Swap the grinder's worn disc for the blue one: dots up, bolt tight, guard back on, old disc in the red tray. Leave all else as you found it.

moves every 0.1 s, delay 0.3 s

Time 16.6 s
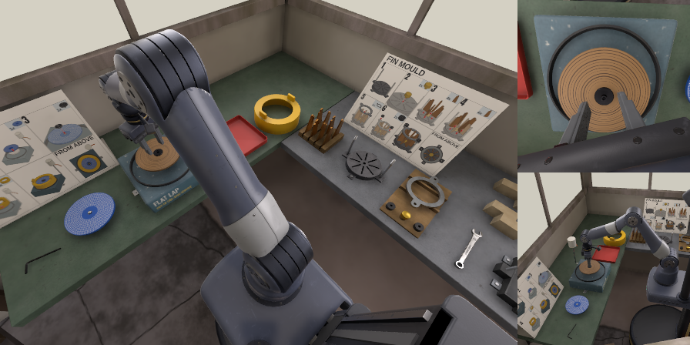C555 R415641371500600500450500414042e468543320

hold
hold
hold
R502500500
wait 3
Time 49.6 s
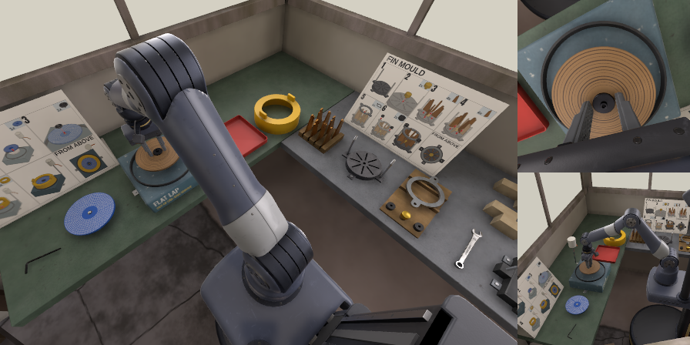C555 R415645371500600500416500445039e467545321

R501499500500544501500
R501499500500554500500
R501500500500556500500
R501500499500556500500
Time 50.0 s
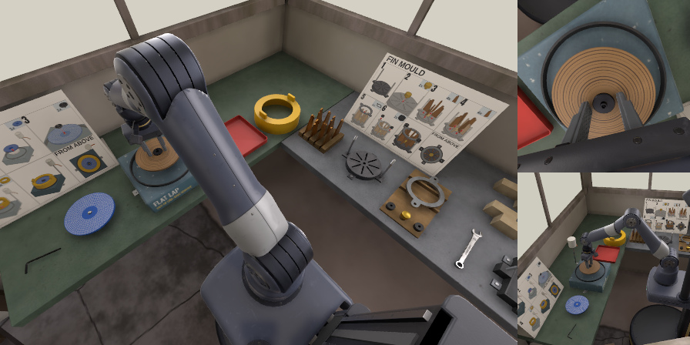C555 R415645371500600500406500467039e467544321

R501499499499556500500
R501499499499556501500
R501499500500555501500
R501499500500556500500
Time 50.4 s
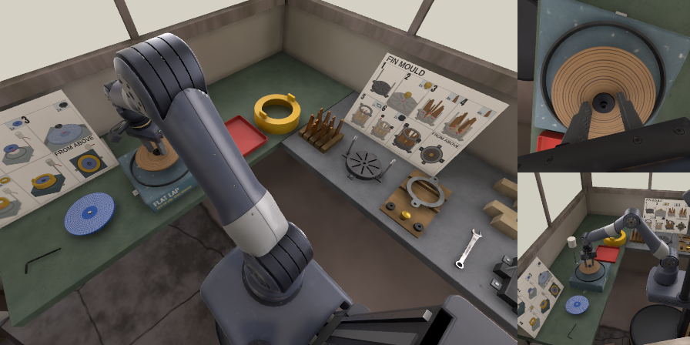C555 R415645371500600500408500539039e467544321

R501499500500556500500
R501499500499555500500
R501499499499555500500
R501500499500556500500
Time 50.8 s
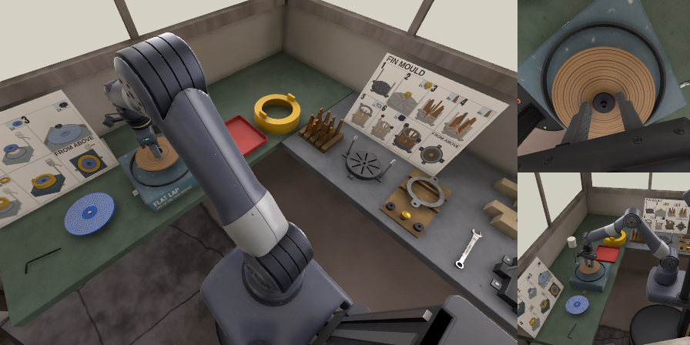C555 R415645371500600500470500595039e467544321

R501500499500556501500
R501499500500555501500
R501499500500556500500
R501499500499556500500
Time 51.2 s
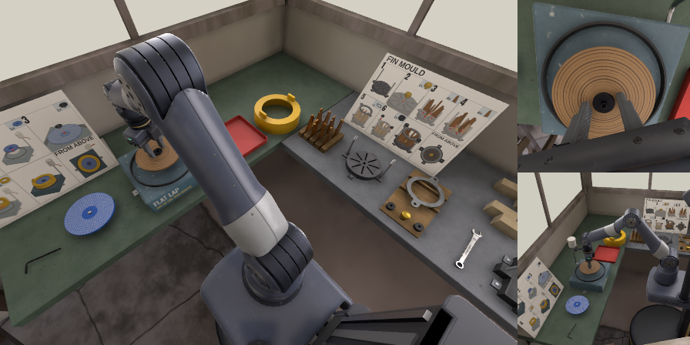C555 R414645371500600500560500580039e467544321

R501499499499552501461
R501499500500532501500
hold
hold
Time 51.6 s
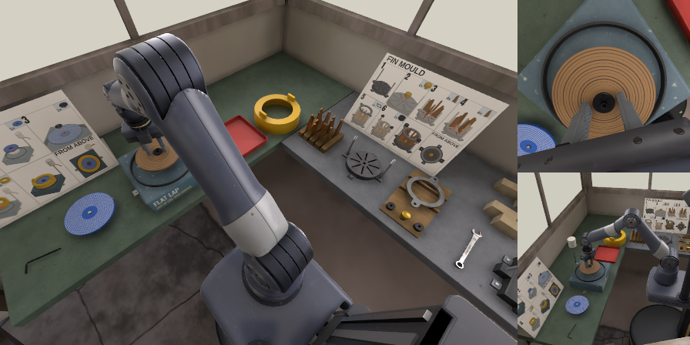C555 R415645371500600500600500509039e467544321

R501499500500496500500
R501499500500476500500
R501499500501455500500
R501499500501446500500
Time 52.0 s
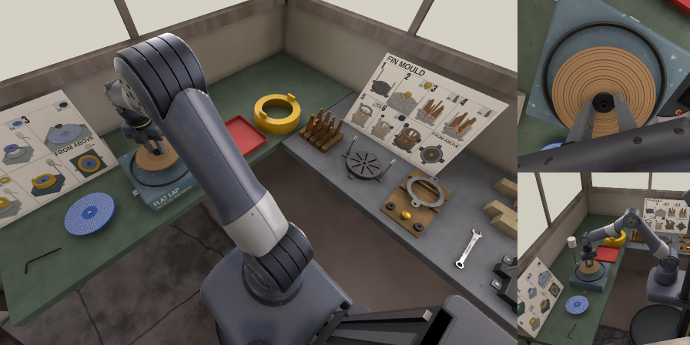C555 R415645371500600500600500490030e467544321

R501499500501445500500
R501499500501445499500
R501499500501445499500
R501499500501445499500
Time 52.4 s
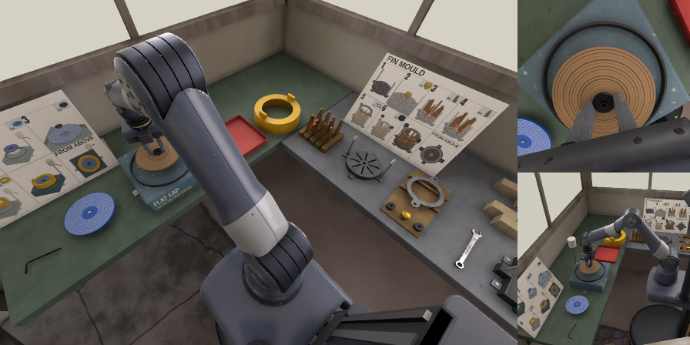C555 R415645371500600500584500554030e467544321

R501499500501444500500
R501499500501444500500
R501499499501444500500
R501499499501444500500
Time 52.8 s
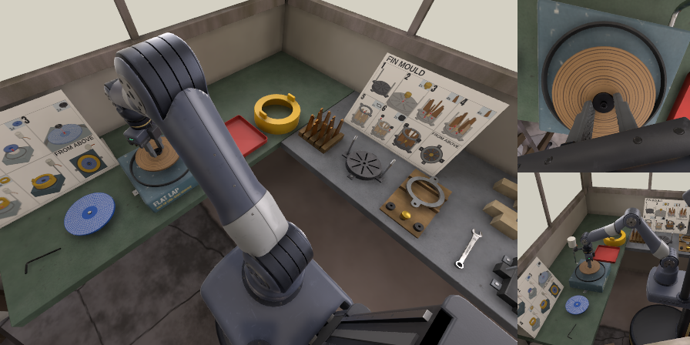C555 R415645371500600499515501599030e467544321

R501499499501445500500
R501499499501445500500
R501499499501445500500
R501499499501444500500
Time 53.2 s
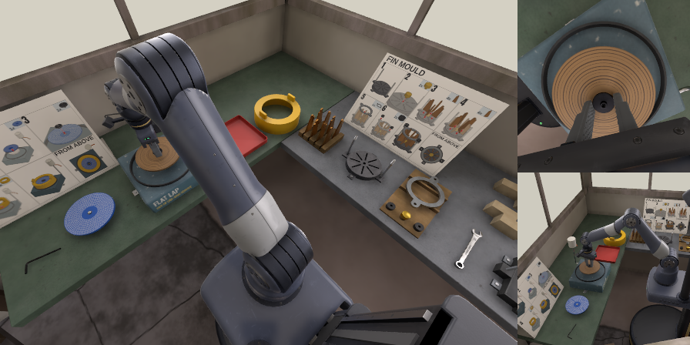C555 R415645371500600499444501583030e467545321

R501500499500444500500
R501499499500444500500
R501499499500449500500
R501499499500468500500
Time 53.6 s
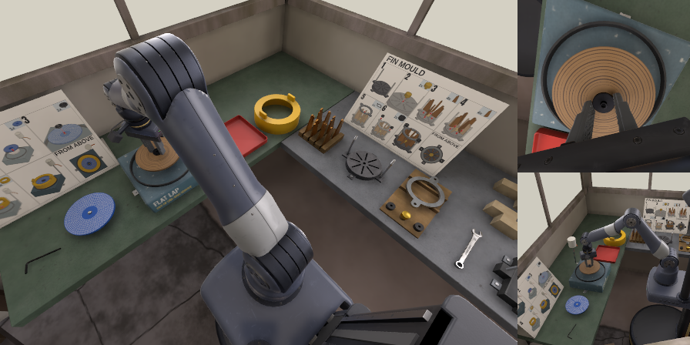C555 R415645371500600500400500502030e467544321

hold
R501498499
hold
hold
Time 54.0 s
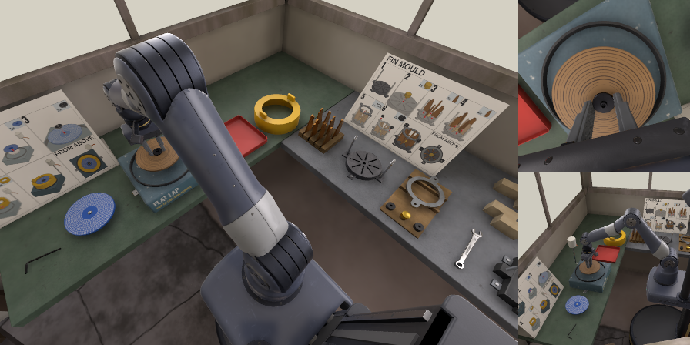C555 R415645371500600500416500445030e467544321

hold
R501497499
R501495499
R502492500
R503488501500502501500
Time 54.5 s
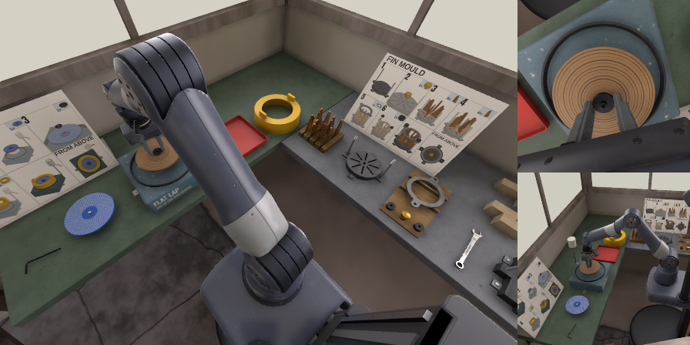C555 R414645371500600500416500445030e467544321

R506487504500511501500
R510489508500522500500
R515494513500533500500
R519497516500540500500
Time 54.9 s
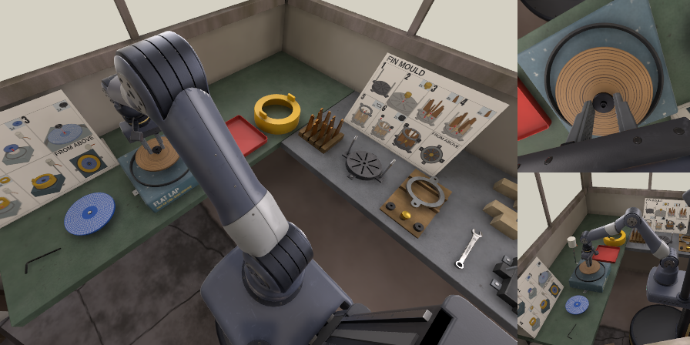C555 R415641371500600500414500448031e469543320

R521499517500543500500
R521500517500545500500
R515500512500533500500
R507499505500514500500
